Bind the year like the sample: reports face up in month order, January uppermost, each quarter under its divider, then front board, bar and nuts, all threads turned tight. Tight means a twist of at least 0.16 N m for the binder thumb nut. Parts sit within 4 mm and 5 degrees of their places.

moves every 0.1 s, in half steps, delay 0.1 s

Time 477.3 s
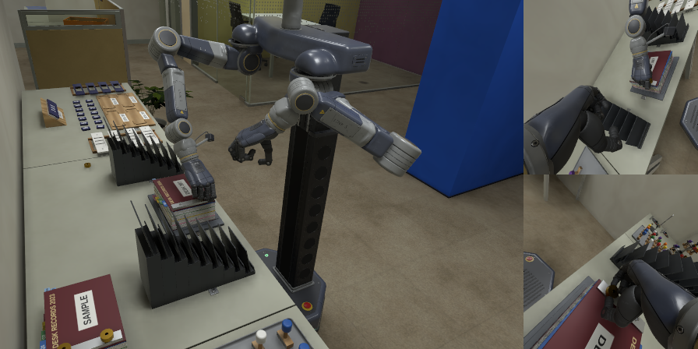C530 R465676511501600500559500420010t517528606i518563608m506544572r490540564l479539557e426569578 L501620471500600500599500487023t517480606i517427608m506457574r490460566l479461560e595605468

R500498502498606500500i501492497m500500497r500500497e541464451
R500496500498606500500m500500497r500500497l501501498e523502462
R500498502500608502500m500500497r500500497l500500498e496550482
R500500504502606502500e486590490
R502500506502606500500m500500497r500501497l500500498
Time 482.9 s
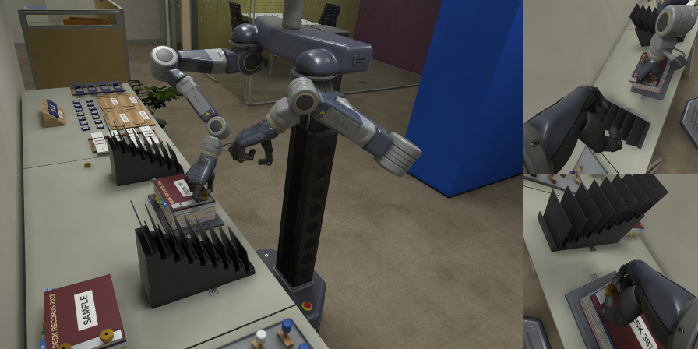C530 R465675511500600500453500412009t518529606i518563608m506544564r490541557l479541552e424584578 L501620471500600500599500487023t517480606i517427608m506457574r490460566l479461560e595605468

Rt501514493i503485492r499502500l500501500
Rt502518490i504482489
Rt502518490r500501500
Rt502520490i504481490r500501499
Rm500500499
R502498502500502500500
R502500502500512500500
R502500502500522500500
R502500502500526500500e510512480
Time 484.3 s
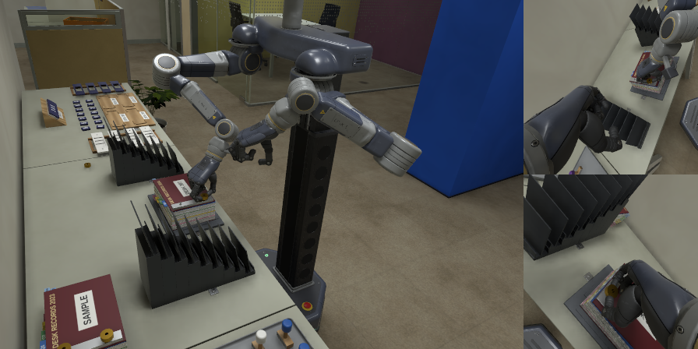C530 R465675511500600500430500429008t517530606i518562608m506545563r490543556l478542551e427590573 L501620471500600500599500487023t517480606i517427608m506457574r490460566l479461560e595605468

R502500502500528500500e514510478
R502500502500528500500
R502500502502526500500
R502500502502524500500
R502500502500516500500
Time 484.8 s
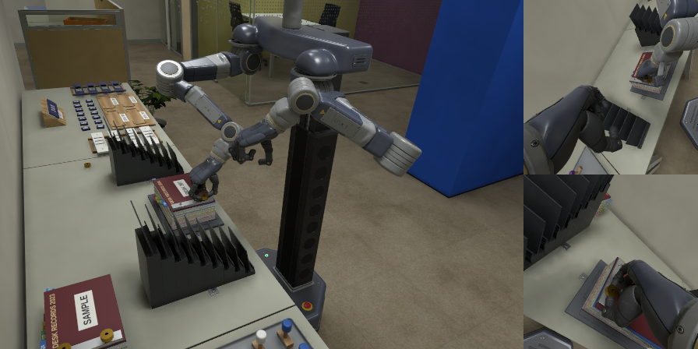C530 R465675511500600500414500449008t517530606i518563608m506545563r490543556l478542551e431594568 L501620471500600500599500487023t517480606i517427608m506457574r490460566l479461560e595605468

hold
hold
hold
hold
R502498502500510500500
R502498502500522500500
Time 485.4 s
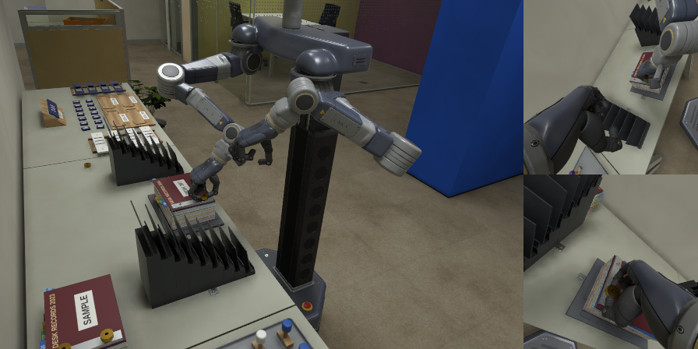C530 R465675511500600500410500456008t517530606i518563608m506545563r490543556l478542551e432595567 L501620471500600500599500487023t517480606i517427608m506457574r490460566l479461560e595605468

R502500502500528502500
R502500502500528502500e516508480
R502500502500528500500
R502498502500528500500
R502498502500528500500
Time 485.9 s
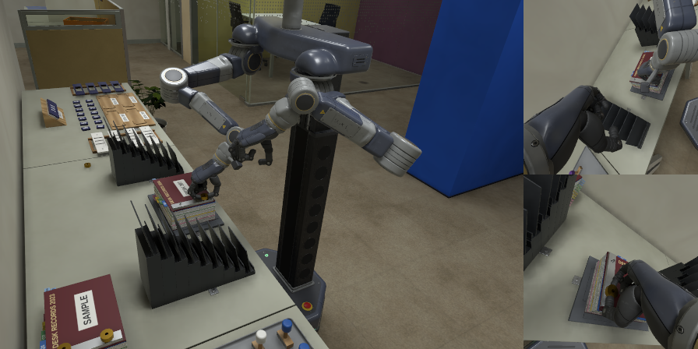C530 R465676511500600500402500478008t516531606i518563608m506545563r490543556l478542551e435598564 L501620471500600500599500487023t517480606i517427608m506457574r490460566l479461560e595605468

R502500502500528500500
R502500502500526500500
R502498502500524500500
R500500502500516500500
hold
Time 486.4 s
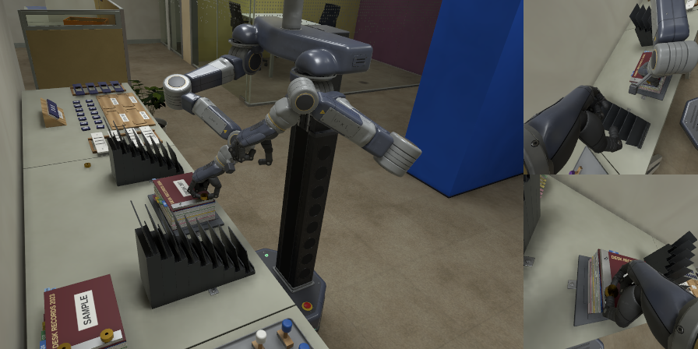C530 R465675511500600500400500504008t515531606i518563608m506545563r490543556l478542551e439603561 L501620471500600500599500487023t517480606i517427608m506457574r490460566l479461560e595605468

hold
hold
hold
R502498502500514500500e508500492
R502498502500528500500t506519490
R502500502500532500500
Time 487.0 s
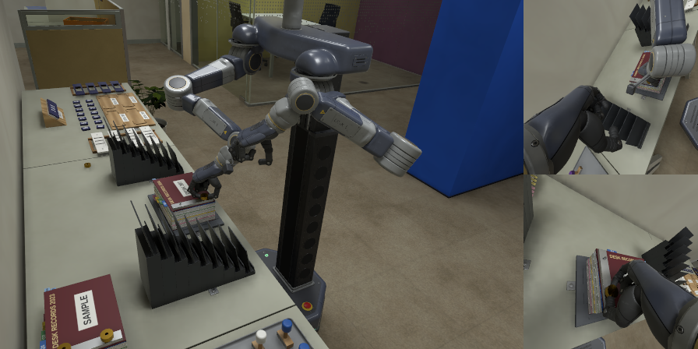C530 R465675511500600500400500510008t515531606i518563608m506545563r490543556l478542551e440603560 L501620471500600500599500487023t517480606i517427608m506457574r490460566l479461560e595605468

R502500504500532500500
R502500502500532500500
R502500502500532500500e514510490
R502498504500532500500
R502498504500532500500
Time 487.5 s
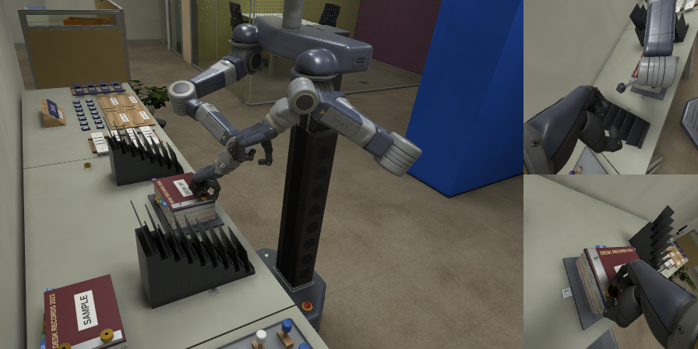C530 R465676511499600500407499536008t514531606i518563608m506545563r490543556l478542551e443607558 L501620471500600500599500487023t517480606i517427608m506457574r490460566l479461560e595605468

R502500504500532500500
R502500504500530500500
R502498502500518500500t508519489
R502498504498508500500
Re498494498
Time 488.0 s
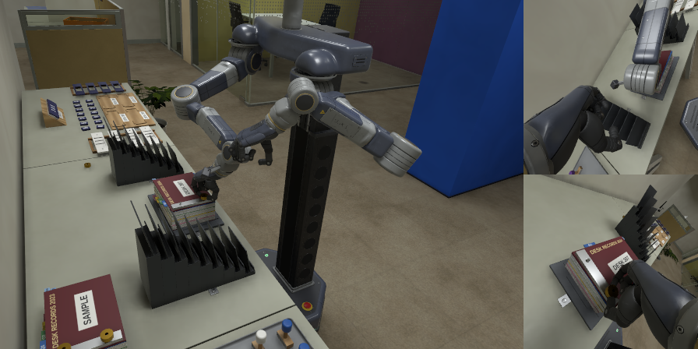C530 R465675511499600501420499560008t513531606i518563608m506545563r490543556l478542551e446609557 L501620471500600500599500487023t517480606i517427608m506457574r490460566l479461560e595605468

hold
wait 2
R500498502t510520489
hold
Re498508500 Le498502494
Re496512500 Le496504490
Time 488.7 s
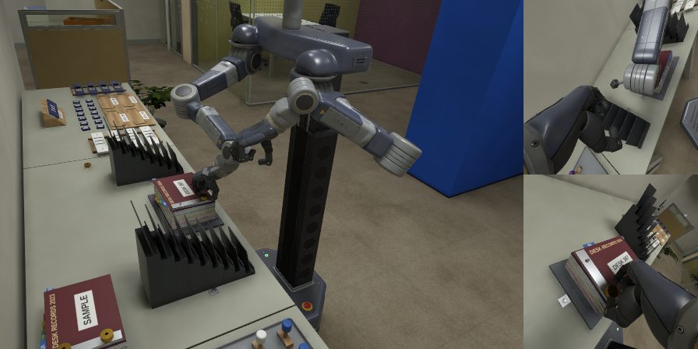C530 R465675511500600500420500560008t514531606i518563608m506545563r490543556l478542551e446609556 L501620471500600500599500487023t517480606i517427608m506457574r490460566l479461560e595605468

Re496514498 L500496502e494506486
Re496514498 Le494506486
R500496502e494506494 Le494508486
Re492498492 Le494510486
Re492494492 Le494510486
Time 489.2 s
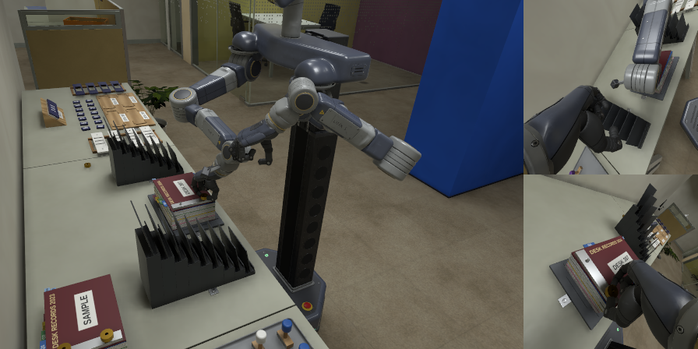C530 R465675511500600500420500560008t514531606i518563608m506545563r490543556l478542551e444612556 L501620471500600500599500487023t517480606i517427608m506457574r490460566l479461560e594606465

Re494494492 Le492510486
Re496494492 Le492510488
Re498492494 Le494508488
Rt511520488i504482490e498494494 Le492510490
Re500496496 Le492512490
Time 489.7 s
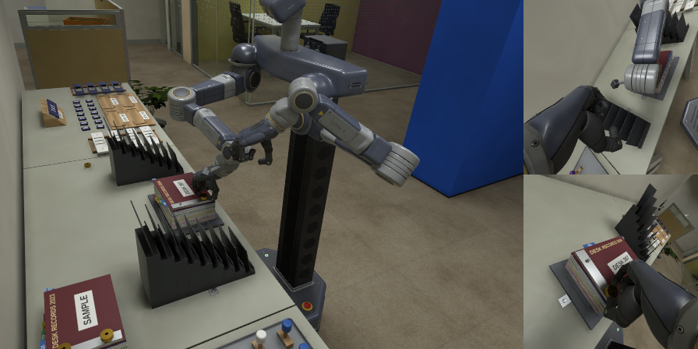C530 R465675511499600500420500560008t514531606i518563608m506545563r490543556l478542551e443610554 L501620471500600500599501487023t517480606i517427608m506457574r490460566l479461560e592609461

R500498502e500496496 Le494510492
Re500502498 L502500504e494510492
Re500506500 Le494508494
Re502504498 Le496506494
R500500502 L500500502
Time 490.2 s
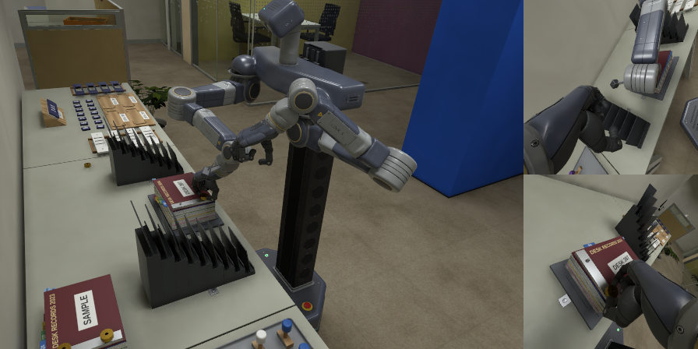C530 R465675511499600500420500560008t515531606i518563608m506545563r490543556l478542551e442610554 L501620471500600500599500487023t517480606i517427608m506457574r490460566l479461560e590611459

Re502502498 Le498504498
hold
hold
Re502500500 Le500500498
hold
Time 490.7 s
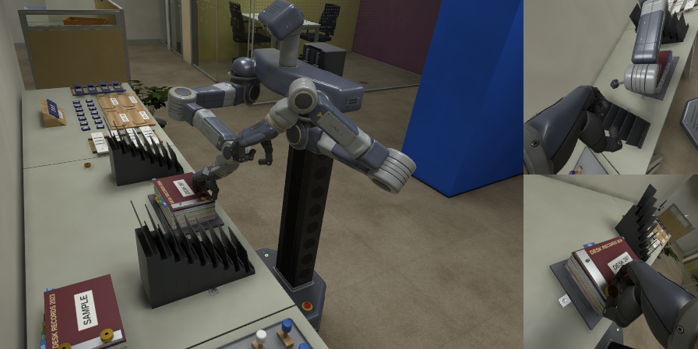C530 R465675511499600500420500560008t515531606i518563608m506545563r490543556l478542551e442610554 L501620471500600500599500487023t517480606i517427608m506457574r490460566l479461560e590612459

hold
R500500504500498498500t506512495i502489496
R500500504500496498500t500501500i500498500e500488500
R500498504500494500500t500499500i500501500e504476498
R500500504500494500500t500497500i500502499e504482498
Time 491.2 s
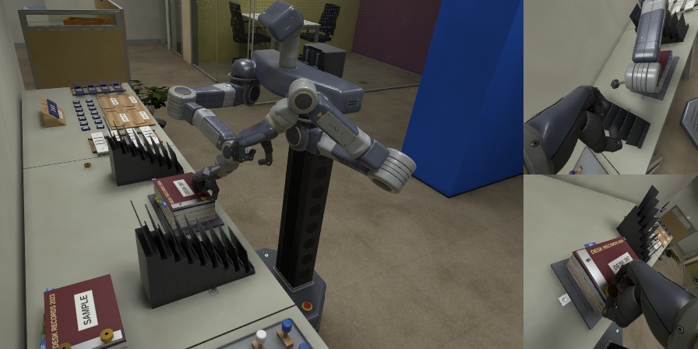C530 R465675511500600500418500558009t515530607i518563608m506545563r490543556l478542551e442608554 L501620471500600500599500487023t517480606i517427608m506457574r490460566l479461560e590612459

R500500504500492498500t500496499i499503499e502486500
R500500502500492498500t500493500i499507500m500499502r500499502l500499501e502478502
R500496502500492500500t501491500i499508500m500499506r500498503l501498503e504478500
R502486502500494500500t501495500r500497504l501497504e502478502
R498466504500496500500t502498500m500500506r500499506l501499505e506452506
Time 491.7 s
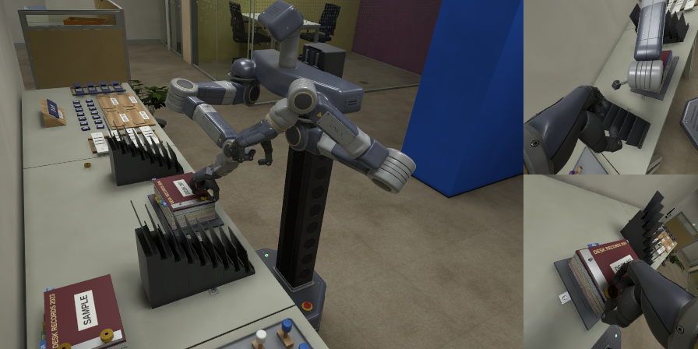C530 R465675511500600500414500551020t514522607i517571608m506544565r490542558l478541552e443603554 L501620471500600500599500487023t517480606i517427608m506457574r490460566l479461560e590612459

R490446510500494500500t501501500m500500506r500499505e508424516
R468438525502486500500r500500504l500500503e493418538
R441442541504478502500m500500503e473432560
R425450553506472502500i500499500r500500502l500500502e453460577
R419454555508468502500m500500501e445482587
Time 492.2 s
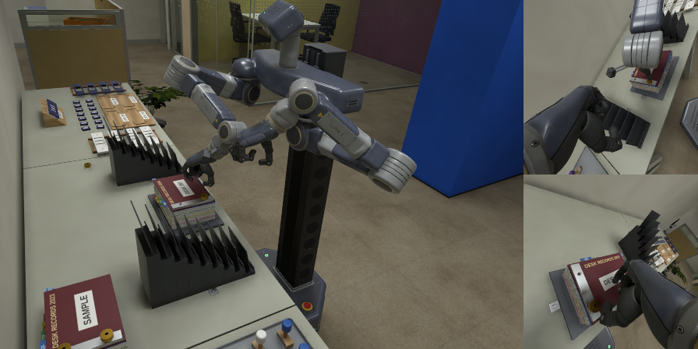C530 R458662516500600502409499541023t516520607i516574608m506544573r490540565l479539558e441585563 L501620471500600500599501487023t517480606i517427608m506457574r490460566l479461560e590612459

R417456555508468502500e440502595
R419456555506468504500e446508599
R419456557506468504500e454510605
R419456557508468504500e462514609
R419458557508468504500e472518614
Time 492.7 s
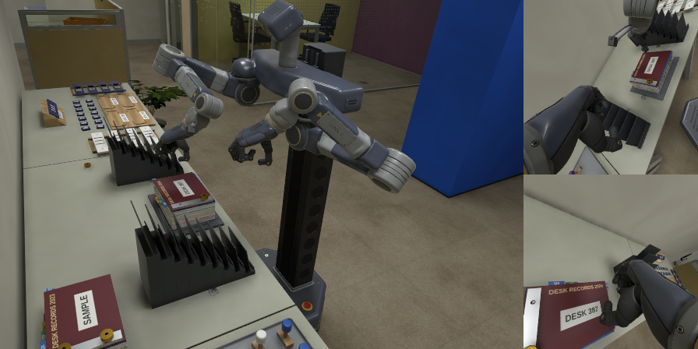C530 R435650531496600507401495512022t516521607i516573608m506544574r490540566l478539559e426584590 L501620471500600500599501487023t517480606i517427608m506457574r490460566l479461560e590612459

R419458557508468502500e478530614
R417458557506468502500e486542612
R417458557506466504500e494548608
R417462557508466504500e502550600
R417464559508466504500e512544592
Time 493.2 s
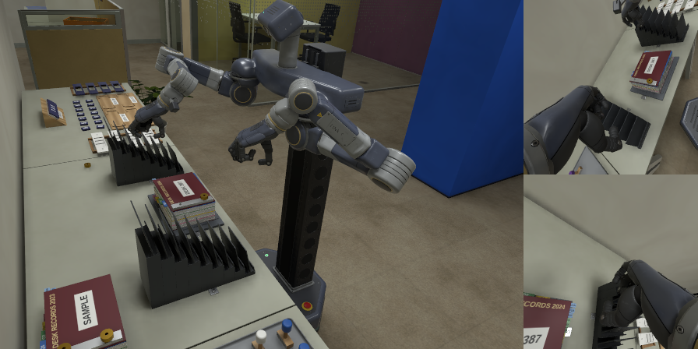C530 R412638546490599512402493480022t516521607i517573608m506544574r490540566l478539559e421593621 L501620471500600500599500487023t517480606i517427608m506457574r490460566l479461560e590612459

R415472559508466504500e522530592
R413478561506466504500
R413484561506466504500
R413490561508464504500
R413496561508464504500e523530546
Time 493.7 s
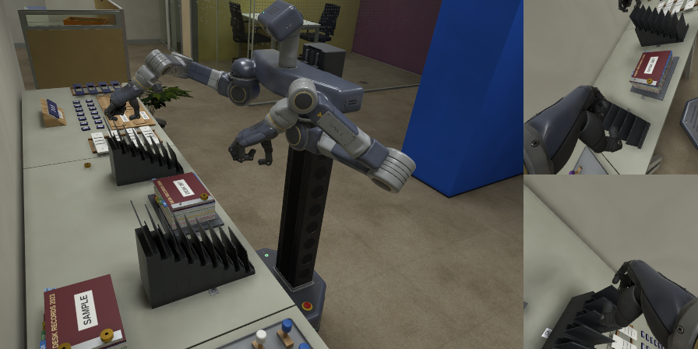C530 R387631562483598514414492450022t516521607i517573608m506544574r490540566l478539559e427602644 L501620471500600500599500487023t517480606i517427608m506457574r490460566l479461560e590612459

R413502561508464504500e519530536
R413506561508464504500e514528524
R413508561508464504500e506528510
R413508561508464504500e498526498
R413508561506464504500e490520488
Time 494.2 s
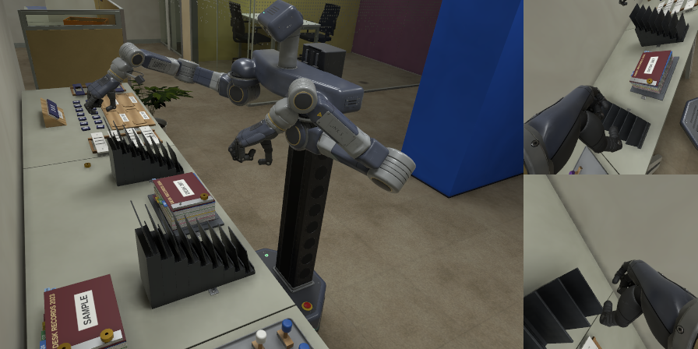C530 R362632579476596514435495424022t516521607i517573608m506544574r490540566l478539559e431610652 L501620471500600500599500487023t517480606i517427608m506457574r490460566l479461560e590612459

R413510561508464506500e482512476
R417518559508466506500
R429534549506470504500
R445554539506476504500
R468568523504486502500
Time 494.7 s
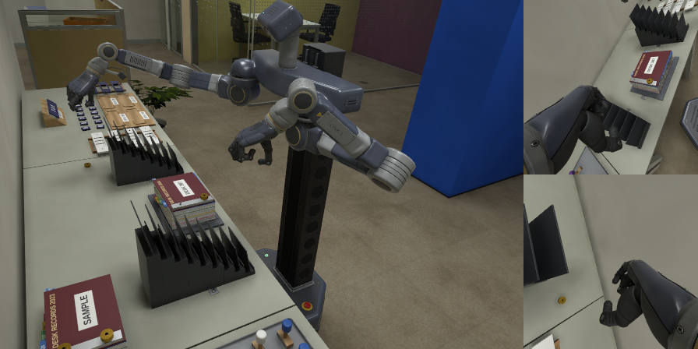C530 R339637594469594511463498407022t516521607i517573608m506544574r490540566l478539559e426614645 L501620471500600500599500487023t517480606i517427608m506457574r490460566l479461560e590612459

R488574512502494502500e498530496
R498574504
R502574502
R504576500
R502576502
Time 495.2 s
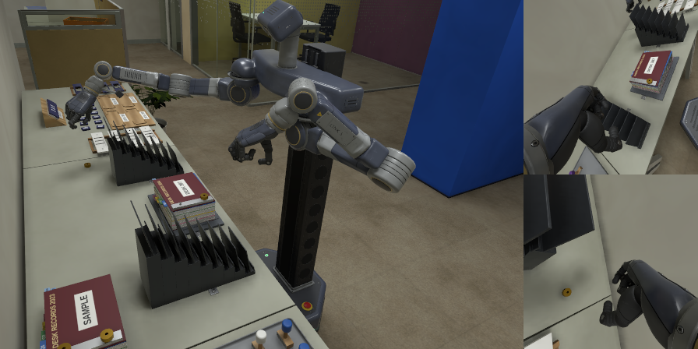C530 R334657597467594510469500405022t516521607i517573608m506544574r490540566l478539559e426624643 L501620471500600500599500487023t517480606i517427608m506457574r490460566l479461560e590612459

R502576502
R502576500e506534494
R502576500e506532492
R502574500e506532488
R502568500
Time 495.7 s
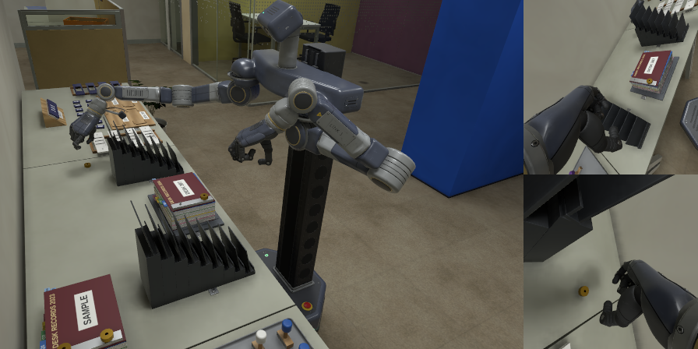C530 R334679597467594510469500405022t516521607i517573608m506544574r490540566l478539559e428635642 L501620471500600500599500487023t517480606i517427608m506457574r490460566l479461560e590612459

R502556502
R502532500
R502508500
hold
hold
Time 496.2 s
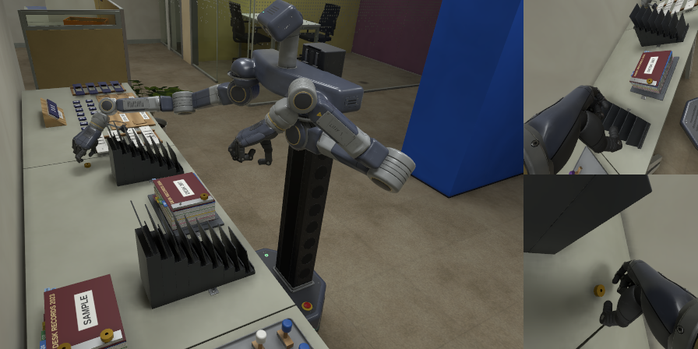C530 R334691597467594510469500405022t516521607i517573608m506544574r490540566l478539559e429640640 L501620471500600500599500487023t517480606i517427608m506457574r490460566l479461560e590612459

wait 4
R504496500
hold
R502498500
hold
hold
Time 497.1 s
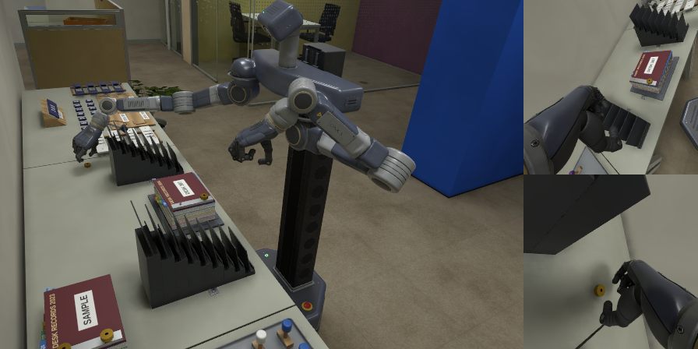C530 R334691597467594510469500405022t516521607i517573608m506544574r490540566l478539559e430640640 L501620471500600500599500487023t517480606i517427608m506457574r490460566l479461560e590612459

R502514498
R500528496500498500500
R500532496
R500526498
R502522500
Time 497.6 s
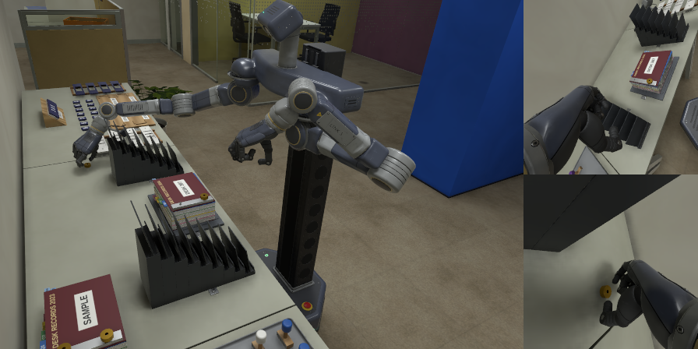C530 R334696596467594510470500405022t516521607i517573608m506544574r490540566l478539559e429642638 L501620471500600500599500487023t517480606i517427608m506457574r490460566l479461560e590612459

R504516500
R502508500
hold
Ri500501500
hold
Rt501504500i500496500
Rt501505500
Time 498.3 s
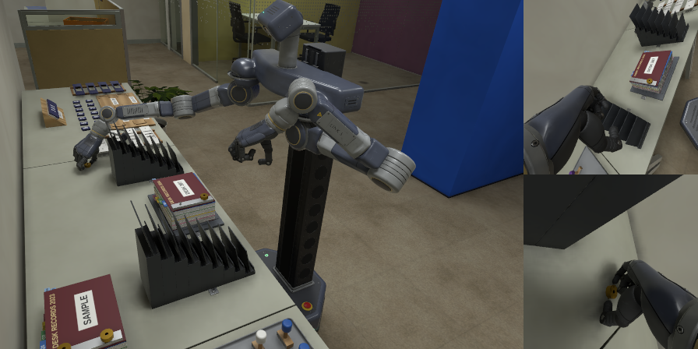C530 R334699596467594510470500405022t516521607i517573607m506544574r490540566l478539559e429644636 L501620471500600500599500487023t517480606i517427608m506457574r490460566l479461560e590612459

Ri501495501
Ri501495501
Rt500502500i500495500
Ri500495500
Rt500503500i500495500
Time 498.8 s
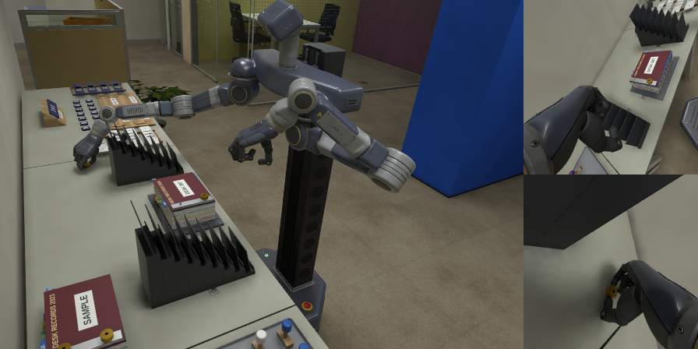C530 R334699596467594510470500405013t517526607i517565608m506544574r490540566l478539559e429644636 L501620471500600500599500487023t517480606i517427608m506457574r490460566l479461560e590612459

Rt500500499i500498499
Rt501502498i501497498m500500498r500500498l500500499
Rt501505497i501495497m500500497r500500497l501500497
R502496500m500500497
R502486500t500506498i501494498m500500497r500500497l501501497
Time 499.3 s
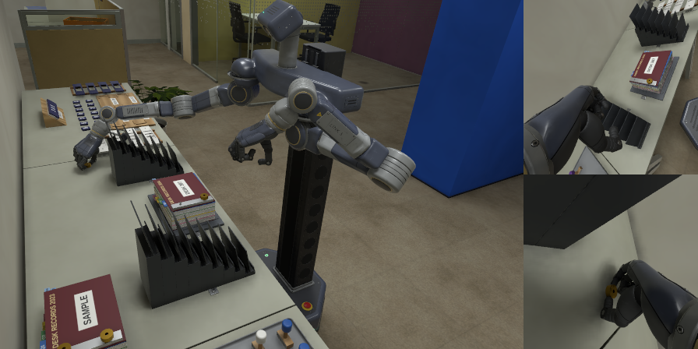C530 R334700596467594510470500405011t517528606i518564607m506544572r490540564l479539558e429644636 L501620471500600500599500487023t517480606i517427608m506457574r490460566l479461560e590612459

R502472502t500504499m500500497r500500497
R502450502t500501500i501496499m500500497l500500498
R502430500i500496499m500500497r500500497l500500498e492466518
R502410500m500500497r500501498
R502398500l500501499
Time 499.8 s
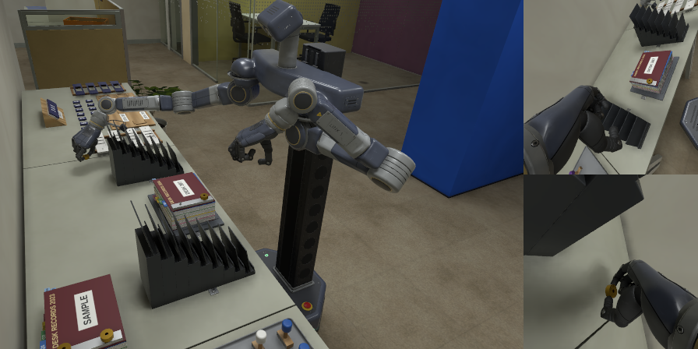C530 R334690596467594510470500405011t518528607i518564608m506544568r490540560l479540554e429640639 L501620471500600500599500487023t517480606i517427608m506457574r490460566l479461560e590612459

R502390500
R502388500
R502390500m500500501r500501500e484438502
R502390500t500502499i501495498m500501500r500501499e486432500
R502388502t500503498i501494497m500501499l500500499
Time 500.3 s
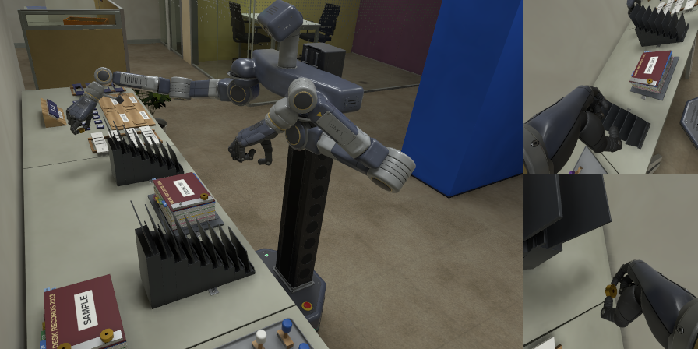C530 R334657596467594510470500405011t518528607i518564608m506544566r490541559l479541553e426626643 L501620471500600500599500487023t517480606i517427608m506457574r490460566l479461560e590612459

R502388500t500504498m500501498r499501498l500501498
R504390498i501493498m500500498
R510394494500496498500t500505498i501493498m500500498r500501498
R530408478500490500500l500500499
R551428457500484500500i501493497e502466500
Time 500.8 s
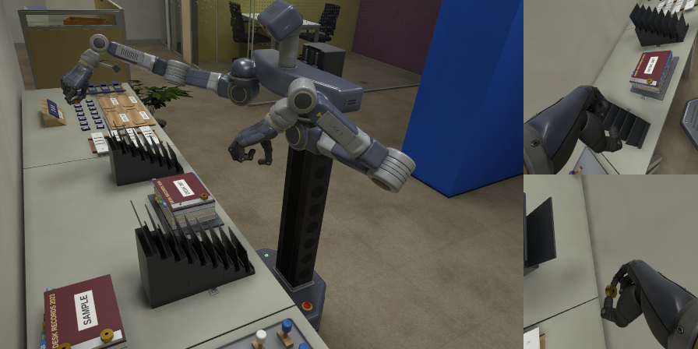C530 R335628595467594509472500404010t518528607i518564608m506545564r490543557l478542552e423609639 L501620471500600500599500487023t517480606i517427608m506457574r490460566l479461560e590612459

R569466445500478500500e510492518
R579500437500474500500
R583522435500472500500
R583528433500472498500
R583528433500472498500e502530506
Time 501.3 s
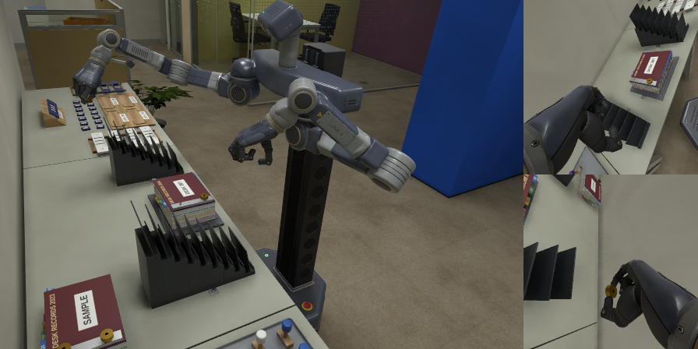C530 R355624578465594502495500400010t517529607i518564608m506545563r490543556l478542551e425609643 L501620471500600500599500487023t517480606i517427608m506457574r490460566l479461560e590612459

R583528433498472500500e502526504
R581528435498472500500e500530498
R581528435500472498500t499503498i501494497e496526490
R581526433500472498500t499504498i501493497e492522482
R581526433500474500500t500502499i501495498e492524480
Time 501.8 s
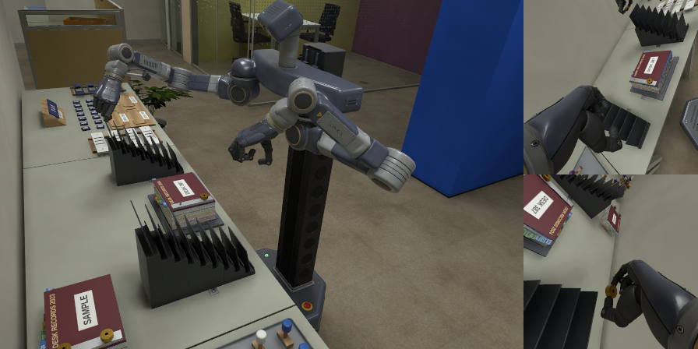C530 R377632559466594493521501402010t517529607i518564608m506545563r490543556l478542551e426617644 L501620471500600500599500487023t517480606i517427608m506457574r490460566l479461560e590612459

R581526433500474500500t500501499i501496498e490524474
R581528433500472498500m500500501r500500501l501499501e490520474
R581528435498472498500m500499502r500499502l501499502e489520466
R581526435498472500500m500499503e489516464 L502498502
R581526435500472500500i500496499r500499502l500500502
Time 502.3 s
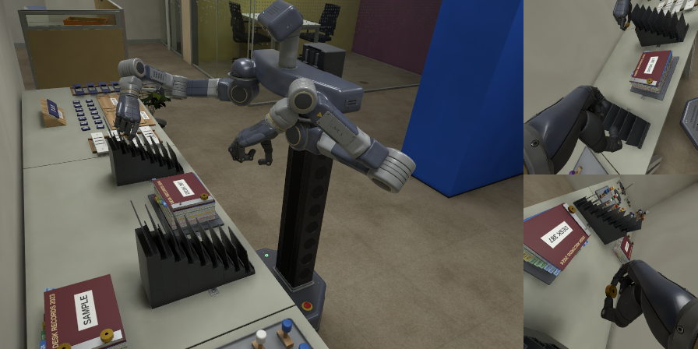C530 R400640540470594485545500411011t517528607i518564608m506544565r490542558l479541552e423623636 L501620471500600500599500487023t517480606i517427608m506457574r490460566l479461560e590612459

R581526435500472500500
R581528433500472500500e489516450
R581528433500474500500e489510444
R579526435498474500500i501496498e491510440
R581526435498472498500t500501499e493510436
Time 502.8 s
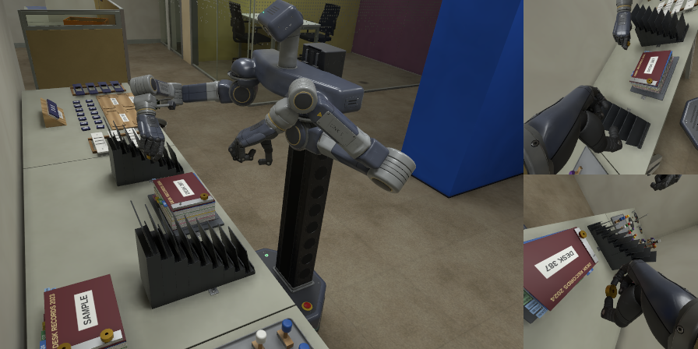C530 R422648521474594478567501426010t517528607i517564608m506544566r490541559l478541554e420626623 L501620471500600500599500487023t517480606i517427608m506457574r490460566l479461560e590612459

R579526435500472498500
R577530439500472500500
R569534445498470500500
R557538455498466500500
R538542471500466500500e511518454
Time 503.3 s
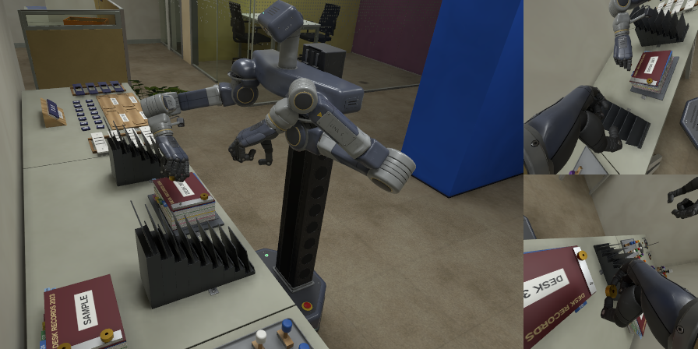C530 R443657504482594471585500447011t517528607i518564608m506544566r490541559l478541554e419630604 L501620471500600500599500487023t517480606i517427608m506457574r490460566l479461560e590612459

R522542484500468500500e511516468
R512536494498474500500e508516478
R504528500498480500500
R500512502
R500502502500496500500
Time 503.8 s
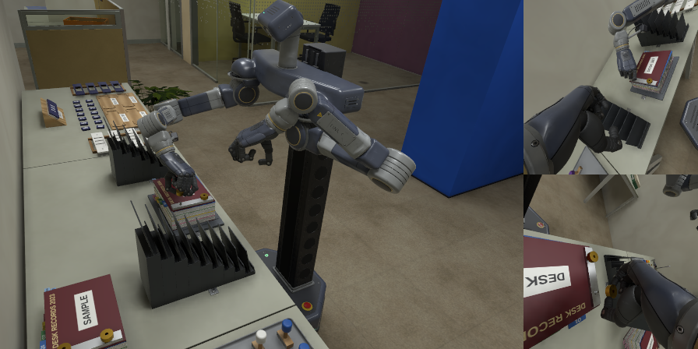C530 R447667500490594468595500470011t517528607i518564608m506544566r490541559l478541554e422634595 L501620471500600500599500487023t517480606i517427608m506457574r490460566l479461560e590612459

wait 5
R500498504
hold
R500498504
hold
hold
hold
hold
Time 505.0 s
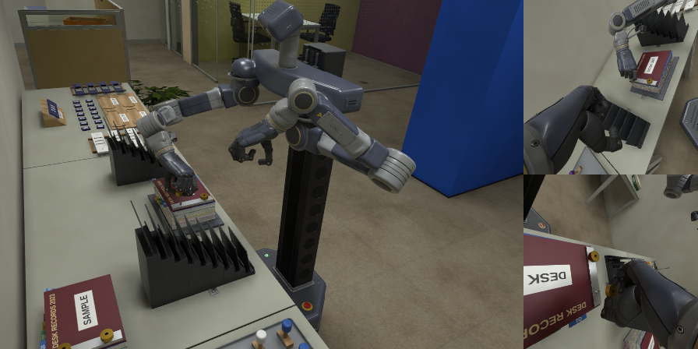C530 R447667500490594468596500471011t517528607i518564608m506544566r490541559l478541554e422635595 L501620471500600500599500487023t517480606i517427608m506457574r490460566l479461560e590612459

R500500502e502496500 L500500504e498500500
Re502492502 Le500498500
Re504488502 Le504496502
R502502504e504488504 L502500502e506494504
Re506486504 L502500502e506492506
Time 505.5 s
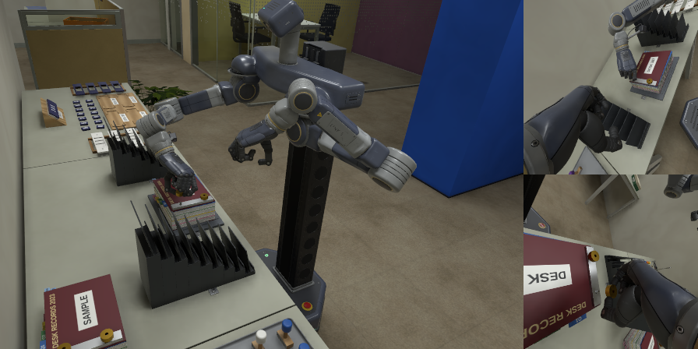C530 R447667500490594467596500471011t517528607i518564608m506544566r490541559l478541554e422633595 L501620471500600500599501487023t517480606i517427608m506457574r490460566l479461560e590611459

Re506484502 Le506492506
Re506482502 Le506492508
Re508482502 Le504492508
Re508478502 Le506490510
Re508478502 Le506490512
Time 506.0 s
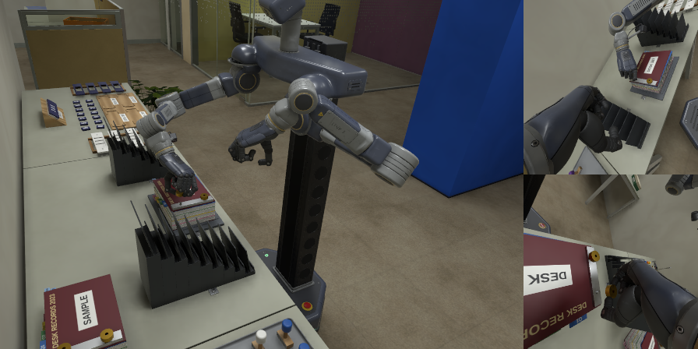C530 R447667500490594468596500471011t517528607i518564608m506544566r490541559l478541554e424628596 L501620471500600500599500487023t517480606i517427608m506457574r490460566l479461560e592609462

Re508478502 Le506490512
R500498502e508478502 Le506490512
Re508480500 Le504490514
Re508480500 Le504490512
Re506482500 L502498504e502490510
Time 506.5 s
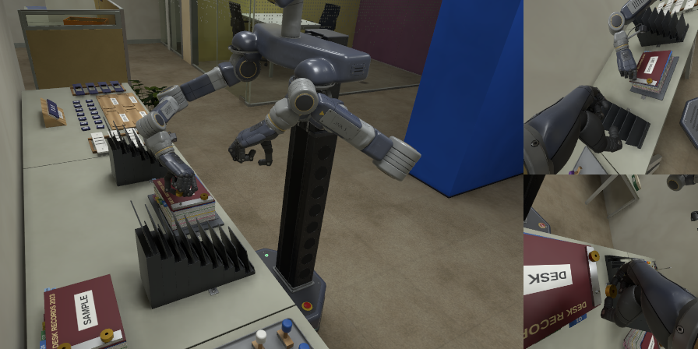C530 R447667500490594468596500471011t517528607i518564608m506544566r490541559l478541554e426622597 L501620471500600500599500487023t517480606i517427608m506457574r490460566l479461560e594606465

Re506486500 L502496504e502492508
R502496504 Le500494506
hold
hold
R500498502
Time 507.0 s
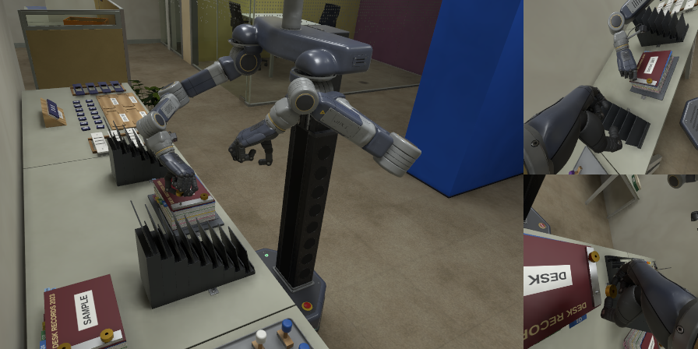C530 R447667500490594468596500471011t517528607i518564608m506544566r490541559l478541554e428619597 L501620471500600500599500487023t517480606i517427608m506457574r490460566l479461560e595605468

hold
hold
R500508502
R500520502
R502522502
R502518502
